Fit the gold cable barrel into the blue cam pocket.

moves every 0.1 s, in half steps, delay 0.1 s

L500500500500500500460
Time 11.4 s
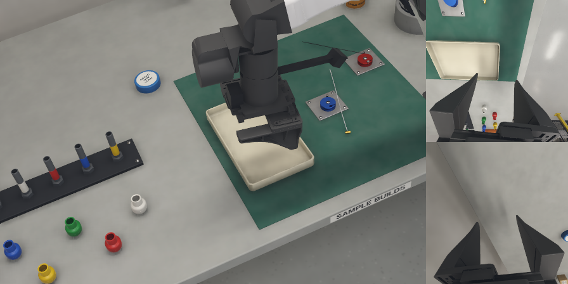C549 R463708573500600500525500403075 L502707429500600500526500403075

L506502505500508500460
L515506514498522500460
L524510522496538500470
L531512533494552499500
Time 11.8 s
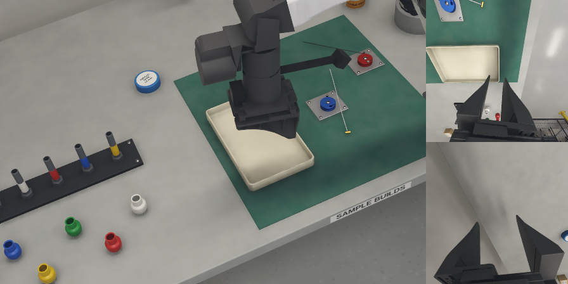C549 R463708573500600500525500403075 L504708431501600499514499401016

L538516540492564497500
L544520547492574497500
L547524549490580495500
L549528551491584493500
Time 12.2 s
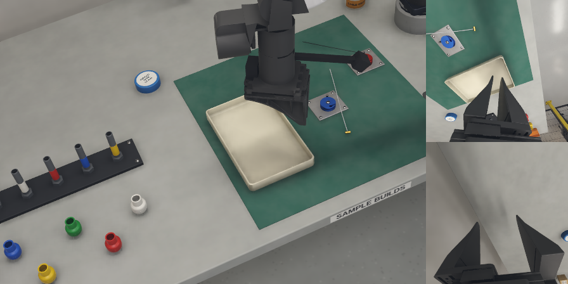C549 R463708573500600500525500403075 L512712439500600494469494405016

L551532551491586491500
L551534549491588491500
L548538547491586491500
L544544543491582489500
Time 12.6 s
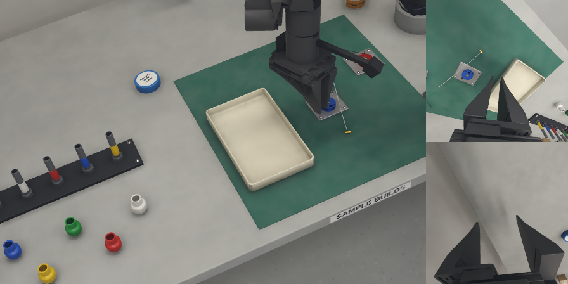C549 R463708573500600500525500403075 L521718449500599488422493438016

L537548536491576487500
L529550527491570487500
L520546520493560489500
L513540511495548491500
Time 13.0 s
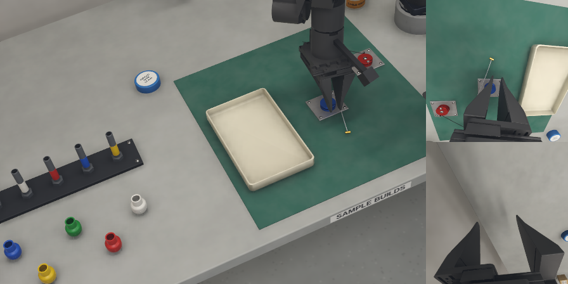C549 R463708573500600500525500403075 L526727454501598482402497479016

L507530507497534494500
L504518502496520496500
L500508500
hold
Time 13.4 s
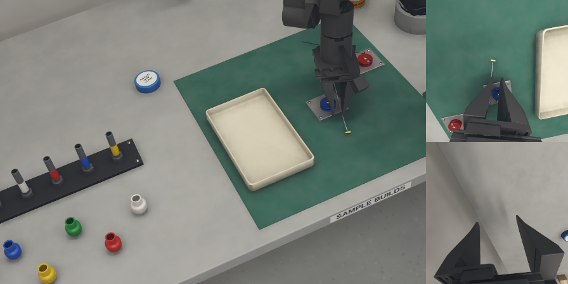C549 R463708573500600500525500403075 L527731455501598480400500494016

hold
L502502498
L509504495502496498500
L515508493506492497500
L515514493509488495500
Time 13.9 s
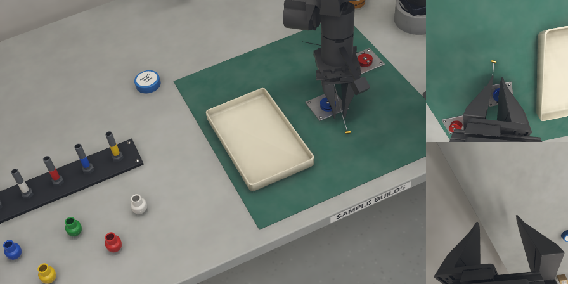C549 R463708573500600500525500403075 L529732454503598481400501492016

L511520493507486495500
L506518497504490496500
L502516498
hold
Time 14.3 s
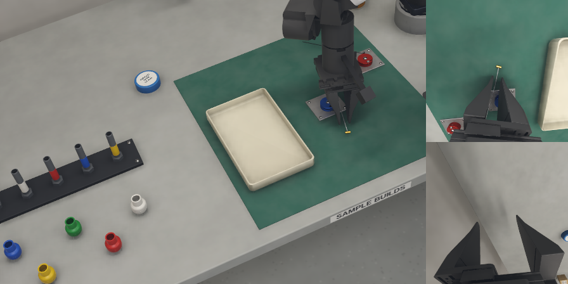C549 R463708573500600500525500403075 L530735453506599485401504486016

hold
L500504500500500500484
hold
hold
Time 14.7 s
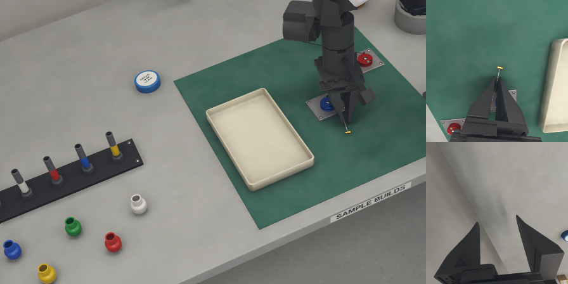C549 R463708573500600500525500403075 L531735453507599485401505486000

hold
hold
hold
hold
L496504502502500502516
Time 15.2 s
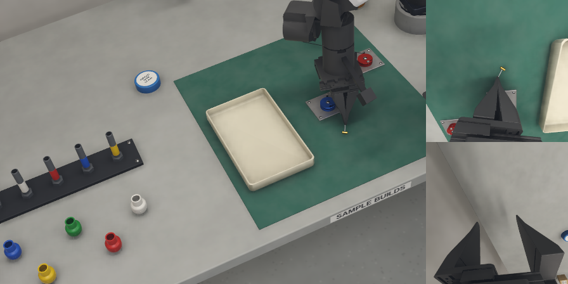C549 R463708573500600500525500403075 L531735453507599485401505486000

hold
hold
hold
L500502502506498501500
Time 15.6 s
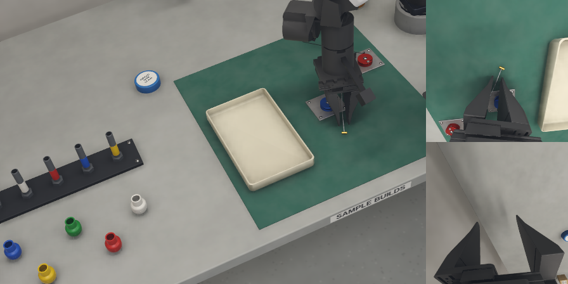C549 R463708573500600500525500403075 L530735453506599485401504486016

L498502504514498501500
L498500504518498504500
hold
hold
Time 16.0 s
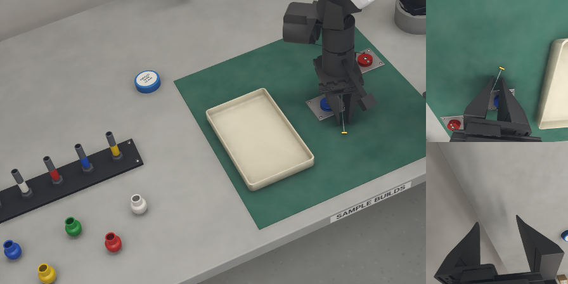C549 R463708573500600500525500403075 L530735453505600492401504485016

hold
L498500502506514499500
L498500502510528499484
L498500502510526499500
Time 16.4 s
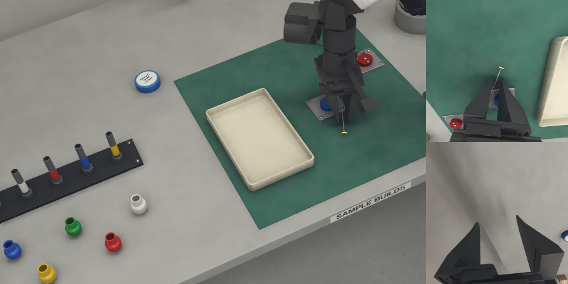C549 R463708573500600500525500403075 L530735454505600496400505493007

hold
hold
hold
hold
L502488500
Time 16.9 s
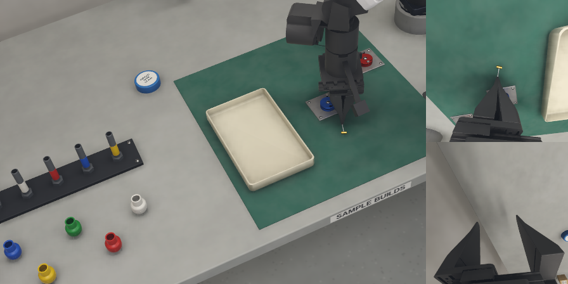C549 R463708573500600500525500403075 L529735454505600498400505499000

L502476500
L502466500
L502462502500504500500
L502460504500516498500
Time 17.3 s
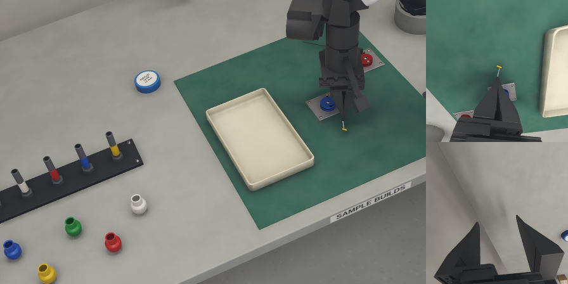C549 R463708573500600500525500403075 L530731454505600498400505499000

L501458506499528494500
L503458508499540490500
L505460511497548486500
L507462515494556481500
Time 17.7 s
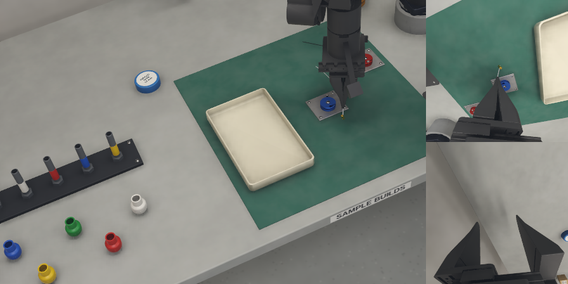C549 R463708573500600500525500403075 L530724455508600496401508514000

L508466519490562477500
L510478525487566473500
L509488527481566472500
L507500527476566474500
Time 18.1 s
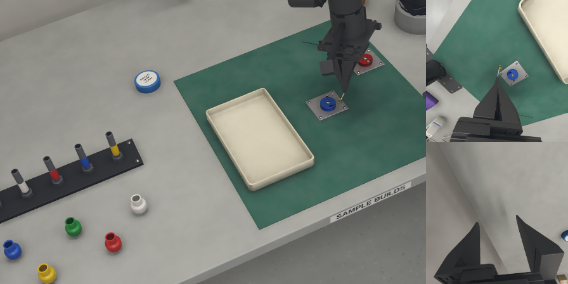C549 R463708573500600500525500403075 L531718458518597485416523549000

L508506525476562478500
L506510521476556480500
L504510517477550484500
L501510512481540486500
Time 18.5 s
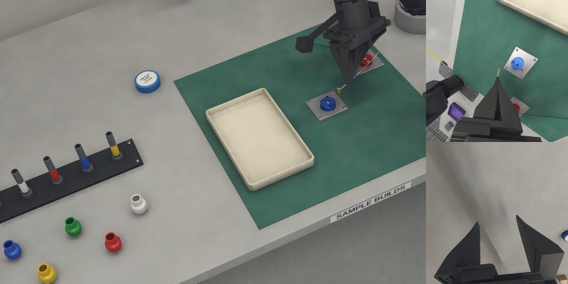C549 R463708573500600500525500403075 L533719462522590462446543572000

L501510508485530488500
L501508506489520493500
L502504502494512495500
L500502500
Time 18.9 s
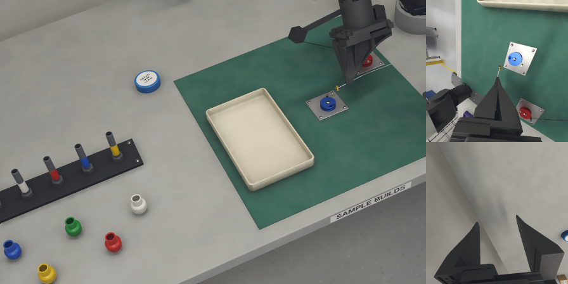C549 R463708573500600500525500403075 L533721464519584449466554577000

hold
hold
hold
L496506498495500510500
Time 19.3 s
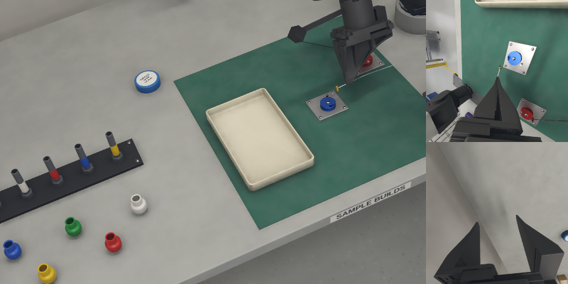C549 R463708573500600500525500403075 L533721464518583448468555577000

L492512497490502519500
L488514495485502525500
L488516495486500523500
L488518495490496515500
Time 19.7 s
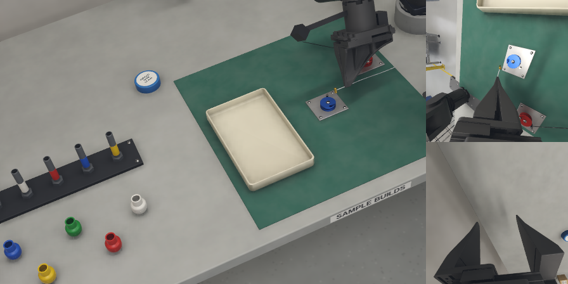C549 R463708573500600500525500403075 L532723464508582443462556574000

L490522497495492508500
L492520497500498500500
L494518495502506496500
L497516494505512492500
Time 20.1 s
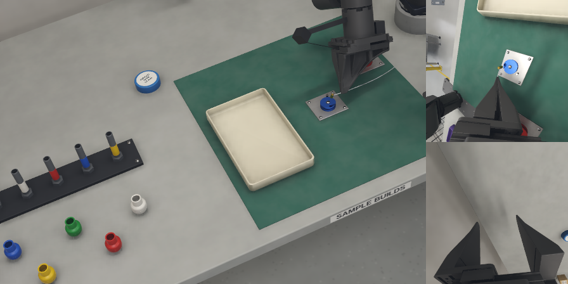C549 R463708573500600500525500403075 L530726463507580441458556572000

L498514496505514492500
L498510498502512496500
L500508500500508498500
L500506500500504500500
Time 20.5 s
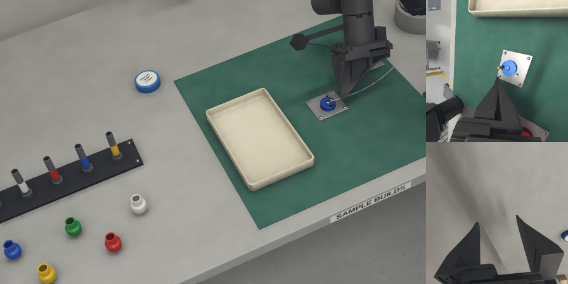C549 R463708573500600500525500403075 L530729463505582442466556576000

hold
hold
hold
hold
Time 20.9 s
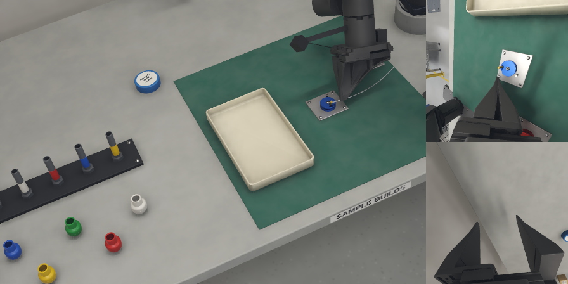C549 R463708573500600500525500403075 L530730463505582442467556576000

hold
L500502500
L500504498
L500504498
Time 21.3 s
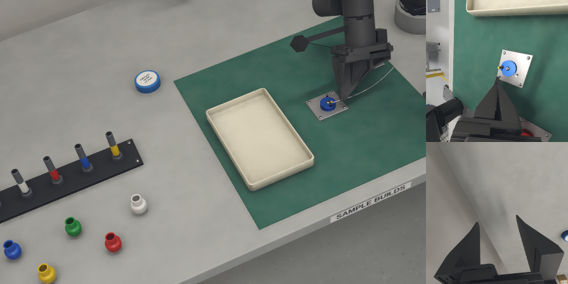C549 R463708573500600500525500403075 L530730463505582442467556576000

L500506500
L498506500500496500500
L498504500500490500500
L498504504500488500500
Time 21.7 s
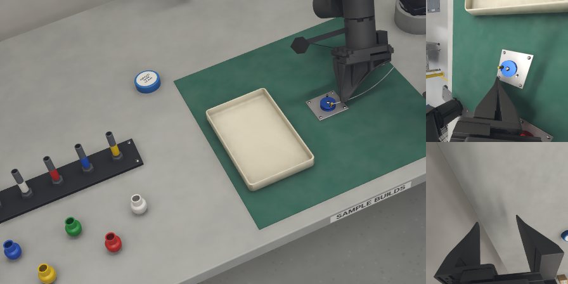C549 R463708573500600500525500403075 L530731462505581442466556576000

L497504506500488502500
hold
L498500502500496500500
hold
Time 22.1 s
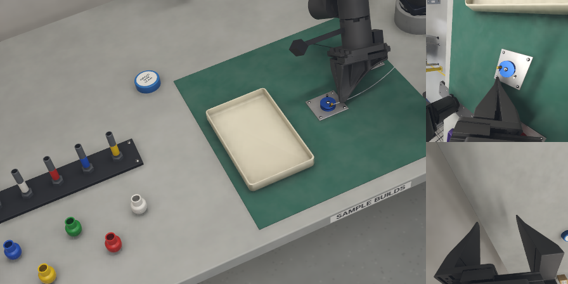C549 R463708573500600500525500403075 L530731463509581443461556573000

hold
hold
L498498500505500492500
L498496500508502485500
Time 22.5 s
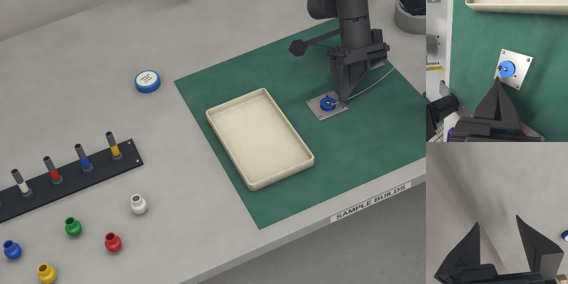C549 R463708573500600500525500403075 L530731463510582443461556573000

L498496500510502481500
L498498500508500483500
L498500498507498487500
L498502500507498489500
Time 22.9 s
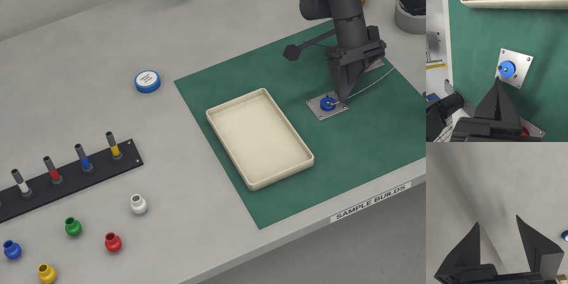C549 R463708573500600500525500403075 L530731463519583447467556576000

L496504500505496492500
L494506501503494494500
hold
hold
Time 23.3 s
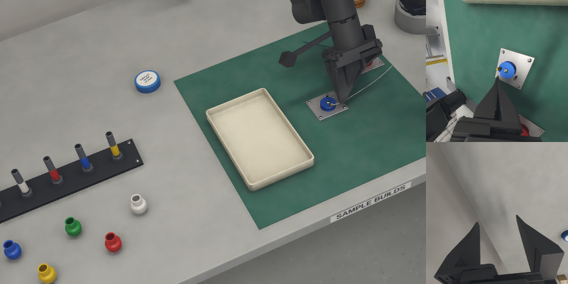C549 R463708573500600500525500403075 L530731463527583451468556576000

hold
hold
hold
L493494505
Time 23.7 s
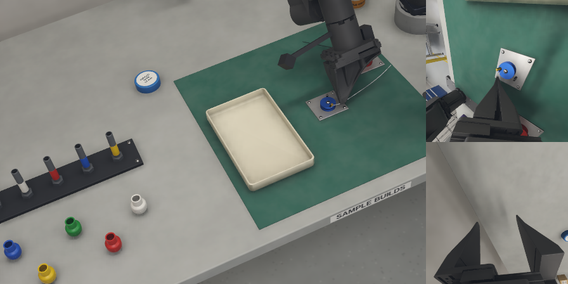C549 R463708573500600500525500403075 L530731463528583451468556576000

L493488507
L493490507
hold
L494500501
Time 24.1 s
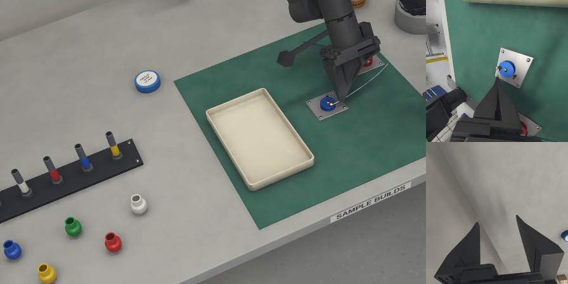C549 R463708573500600500525500403075 L530730464527583451468556576000

L496502500
L496502500500502502500
L496502500
hold
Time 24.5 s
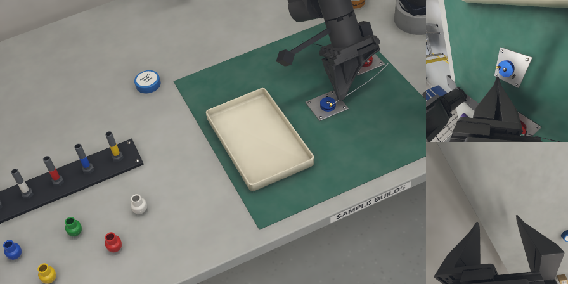C549 R463708573500600500525500403075 L530730464527583451468556577000

hold
L496502502494504499500
L496504502490506497500
L496506500486506497500
L496506498486506497500
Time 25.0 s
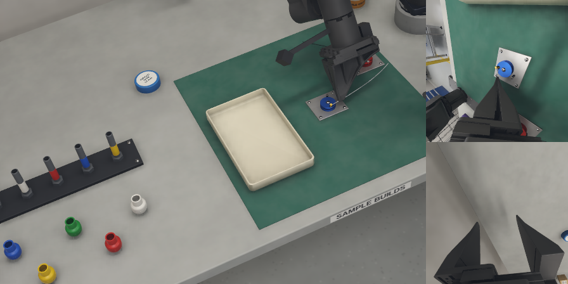C549 R463708573500600500525500403075 L530731464527580447471560575000

L498504498488504497500
L498502498
L498502496496502500500
L498502496498502500500
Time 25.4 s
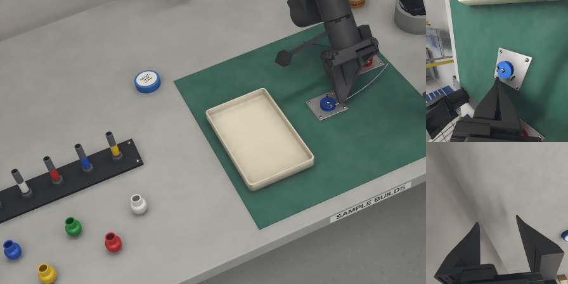C549 R463708573500600500525500403075 L530731464528576442474565572000

hold
hold
L498502498506498503500
L498502498510496505500
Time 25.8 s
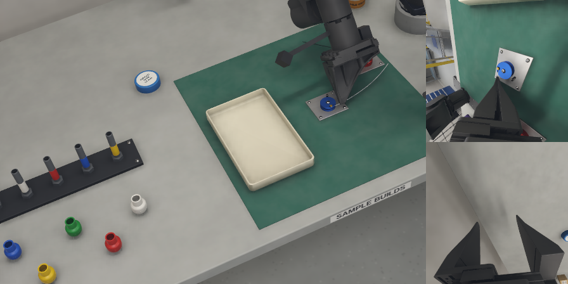C549 R463708573500600500525500403075 L530731463529576441474565571000

L498502500510498505500
L498502500508498505500
hold
hold
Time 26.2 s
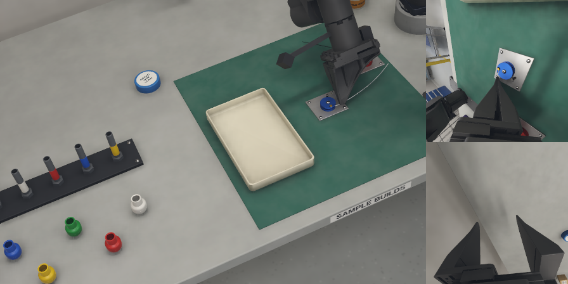C549 R463708573500600500525500403075 L530732463528580447471560574000

hold
hold
L500502502
L500502504500502502500
L500500502
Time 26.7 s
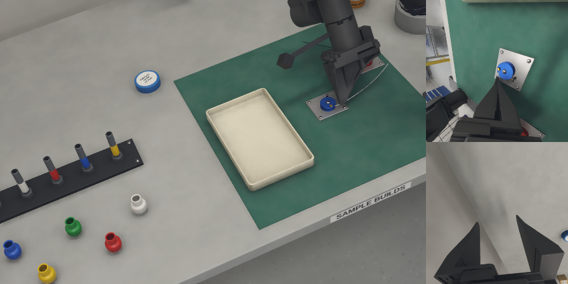C549 R463708573500600500525500403075 L530732463528580447471560575000

hold
hold
L500500502500500500516
hold
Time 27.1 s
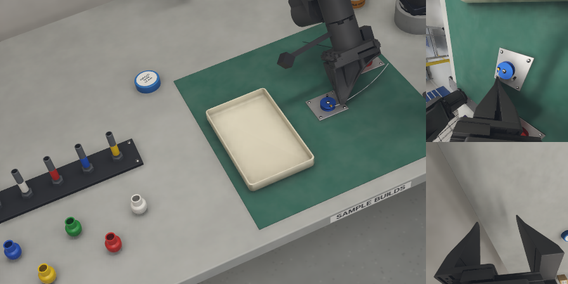C549 R463708573500600500525500403075 L530732463527580446471560575000

L500500500
hold
hold
L498494504
L497484506502500502524
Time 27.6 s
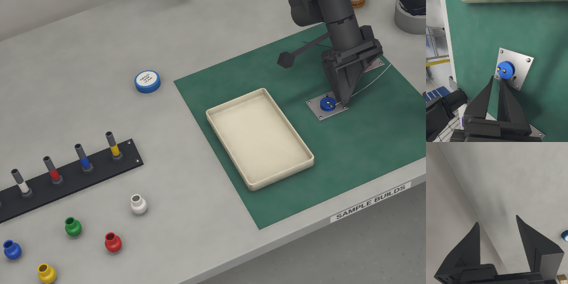C549 R463708573500600500525500403075 L530732463527580446471560575016

L495464512502500504500
L492444517503500510540
L490430521510498525536
L490426519514498540500
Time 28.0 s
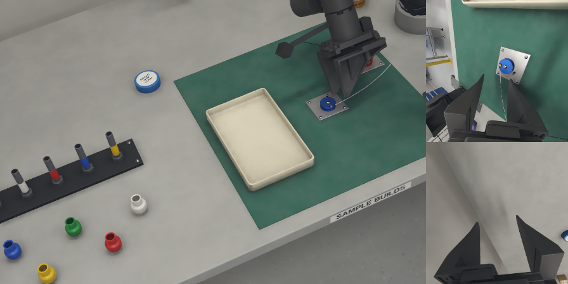C549 R463708573500600500525500403075 L529726465525581447470558575058

L492436515512500537500
L493450511508500525500
L497472508505500513500
hold
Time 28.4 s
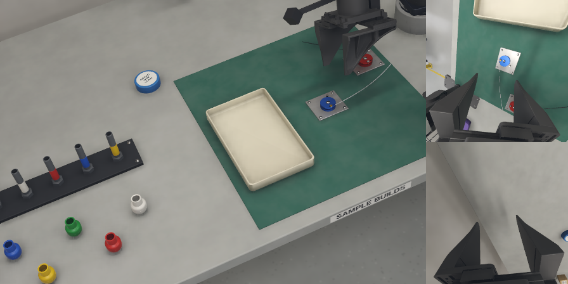C549 R463708573500600500525500403075 L527714469506589455458543580075

hold
hold
hold
hold
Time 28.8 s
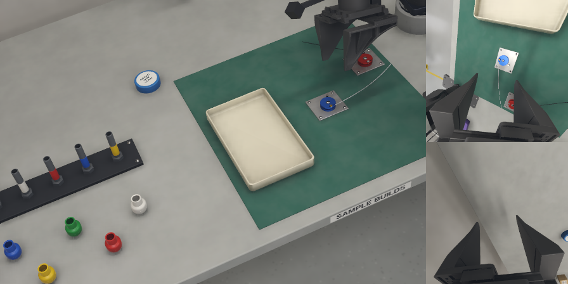C549 R463708573500600500525500403075 L527713469505589455458542580075

hold
hold
hold
hold
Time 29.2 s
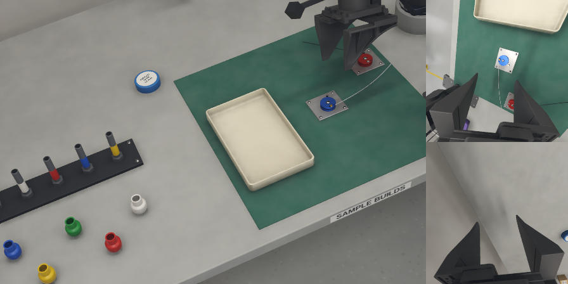C549 R463708573500600500525500403075 L527713469505589455458542580075

hold
